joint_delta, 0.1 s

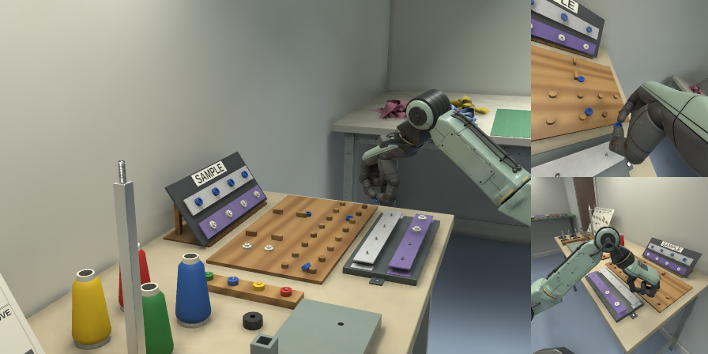R joints 15 14 113 -16 -92 21, 600 -182 850, 1 -1 -100, 75 -66 2, 3, tips 23 38 129, 24 68 132, 8 53 80, -13 49 72. Torso joints 575. Camera 345 1061 1272, 38 -88 -28, -92 -39 -1

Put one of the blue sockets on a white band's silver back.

R490463549503485489497t500504498i501496498m500500500r500500499
